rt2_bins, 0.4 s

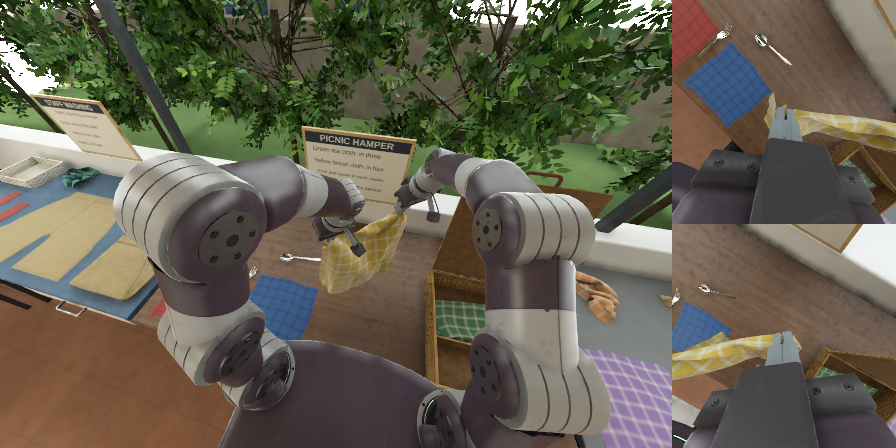R 561 -43 390, 29 25 -92, 64 -77 -1, 3. L 397 142 388, 30 24 -92, 65 -76 1, 2. Base. Head 15 48. Camera 18 21 882, 64 17 -74, 26 -97 0

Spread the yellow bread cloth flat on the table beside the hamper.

0 129 127 124 130 125 109 239 128 129 123 130 125 159 255 128 128 128 128 128
